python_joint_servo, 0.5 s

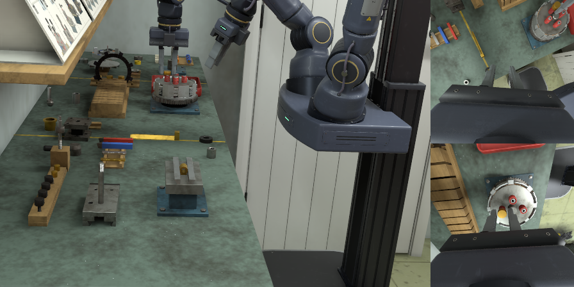R joints -17 50 15 73 -31 72 132, 532 -12 113, 0 0 -100, -100 2 0, 25. L joints -27 0 -29 114 -7 45 -33, 428 238 194, 36 -22 -91, -51 -86 1, 30. Torso joints 503. Base. Camera 606 1759 507, -12 -94 -33, -99 11 7
right.servo_j([-0.294, 0.869, 0.266, 1.266, -0.545, 1.253, 2.306])
right.gripper.move(0.025)
left.servo_j([-0.464, 0.004, -0.511, 1.987, -0.122, 0.779, -0.576])
left.gripper.move(0.030)
torso.move(0.503)
base.move(0.000, 0.000, 0.000)

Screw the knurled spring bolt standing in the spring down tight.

right.servo_j([-0.174, 0.905, 0.489, 1.266, -0.712, 1.316, 1.245])
left.servo_j([-0.464, 0.003, -0.511, 1.986, -0.123, 0.781, -0.575])
